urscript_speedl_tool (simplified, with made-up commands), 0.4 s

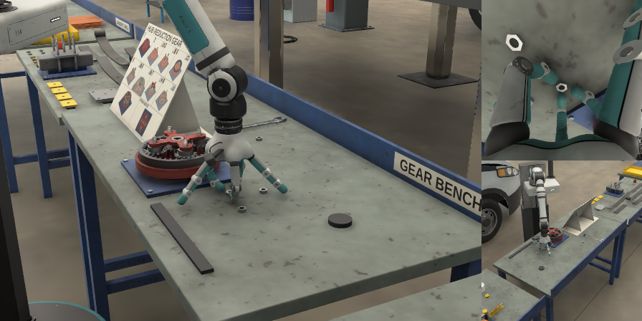R -34 580 1271, 0 100 0, -24 0 97, 31, tips 0 -24 133, 113 -37 129, 14 19 133, -14 19 132, -112 -37 129. Base. Camera 584, -1 37 93, 100 2 0

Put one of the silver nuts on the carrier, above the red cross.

speedl(in_tool([0.002, 0.000, 0.007, 0.01, -0.01, 0.00]), a=5)
rq_move(205)
set_thumb([0.000, 0.000, 0.000])
set_index([0.000, 0.000, 0.000])
set_middle([0.000, 0.000, 0.000])
set_ring([0.000, 0.000, 0.000])
set_little([0.000, 0.000, 0.000])
set_base([0.000, 0.000, 0.000])
